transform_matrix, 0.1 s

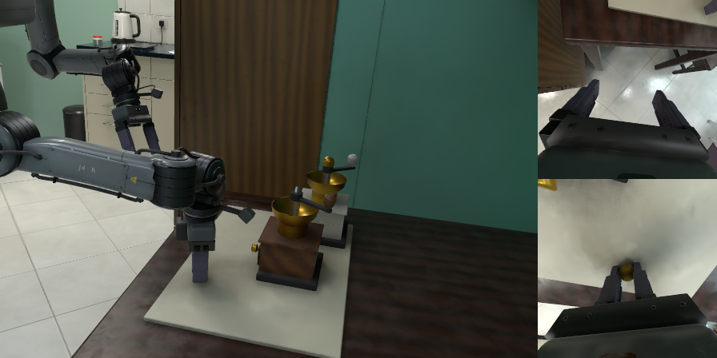R 483 -251 772, 0 0 -100, 10 -100 0, 24. L 315 149 885, 34 -33 -88, -45 -88 15, 94. Camera 508 -1046 1281, 11 93 -36, 99 -9 8
right matrix: 0.995 0.096 0.005 0.483 0.096 -0.995 0.000 -0.251 0.005 0.000 -1.000 0.772; gripper: 0.024
left matrix: 0.824 -0.454 0.337 0.315 -0.350 -0.878 -0.326 0.149 0.444 0.151 -0.883 0.885; gripper: 0.094

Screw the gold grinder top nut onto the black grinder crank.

right matrix: 0.995 0.096 0.005 0.483 0.096 -0.995 0.000 -0.251 0.005 0.000 -1.000 0.785; gripper: 0.000
